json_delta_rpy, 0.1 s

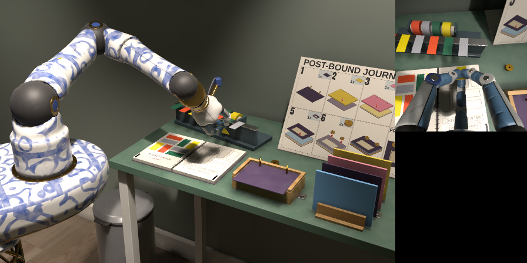R 588 5 105, 63 28 -72, 2 -94 -35, 0, tips 0 -7 145, 6 3 146, -7 4 146. Base. Camera -172 -1184 762, 45 78 -43, 86 -50 -1

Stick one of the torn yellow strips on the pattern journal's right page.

{"arm": {"position": {"x": -12.3, "y": 11.9, "z": -13.5}, "rotation": {"roll": -1.3, "pitch": 2.0, "yaw": 1.4}}}
